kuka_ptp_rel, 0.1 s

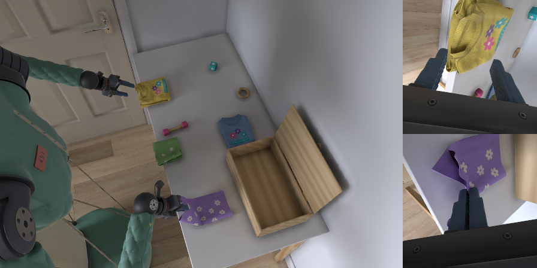R joints 5 40 -55 130 -10 -79 -25, 499 -124 878, 64 0 -77, 77 0 64, 2. L joints -56 48 15 122 7 -21 133, 394 555 854, 77 0 -64, 64 1 77, 60. Torso joints 891. Base. Camera 451 -537 2155, 14 49 -86, 96 -29 -1

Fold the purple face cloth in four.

R: PTP_REL {A1 1.76, A2 -0.67, A3 1.16, A4 -0.47, A5 5.51, A6 -2.83, A7 -1.68}
R: GRIP(0.3)
